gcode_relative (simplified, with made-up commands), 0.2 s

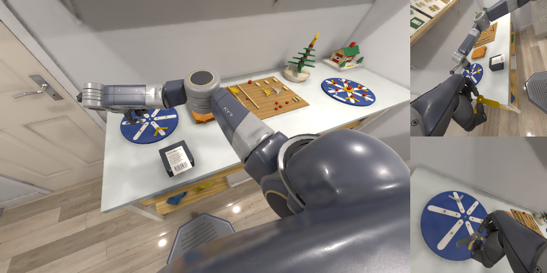R 625 29 133, 0 0 -100, 78 -62 0, 9, tips 17 30 107, 18 62 108, 6 44 66, -10 42 59, -21 40 54. L 333 323 352, 0 -1 -100, -50 87 0, 8, tips 18 -30 106, 18 -63 108, 6 -44 66, -10 -41 59, -21 -41 53. Base. Head -28 53. Camera 99 -30 585, 53 -29 -80, -47 -88 0

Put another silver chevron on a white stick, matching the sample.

T1 G91 G1 X0.4 Y-0.3 Z-0.1 A0.0 B0.0 C0.0 S5.5
T2 G91 G1 X0.0 Y-0.4 Z0.1 A0.0 B0.0 C0.0 S0.0
M100 (base) 17.1 38.8 -3.3
